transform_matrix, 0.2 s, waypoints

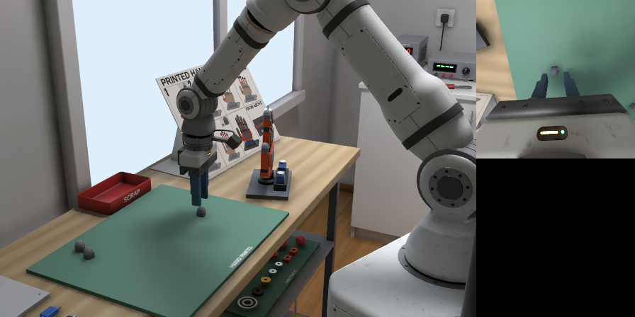R 595 138 58, 0 0 -100, -54 84 0, 32. Base. Camera -359 812 600, 72 -59 -36, -64 -77 0
matrix: -0.843 -0.538 -0.003 0.595 -0.538 0.843 0.001 0.138 0.002 0.003 -1.000 0.058; gripper: 0.032
base: 0.000 0.000 0.000

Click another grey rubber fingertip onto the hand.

matrix: -0.823 -0.567 -0.009 0.596 -0.567 0.823 -0.006 0.137 0.010 0.000 -1.000 0.044
